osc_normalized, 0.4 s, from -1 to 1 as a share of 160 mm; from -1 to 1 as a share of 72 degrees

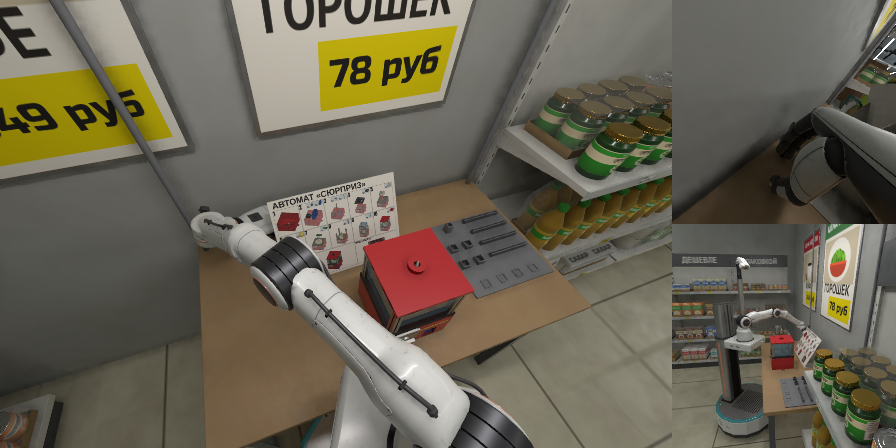R 619 542 32, 26 -3 -96, 76 -61 22, 40, tips 21 36 177, 33 97 178, 9 97 178, -14 57 94, -30 55 84. Base. Camera 17 175 868, 63 12 -77, 19 -98 0

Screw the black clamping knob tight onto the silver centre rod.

[0.038, -0.043, 0.001, -0.007, -0.008, -0.007, 0.42, 0.000, 0.000, 0.000, 0.000, 0.000, 0.000, 0.000, 0.000, 0.000, 0.000, 0.000, 0.000, 0.000, 0.000, 0.000, 0.000, 0.000, 0.000]
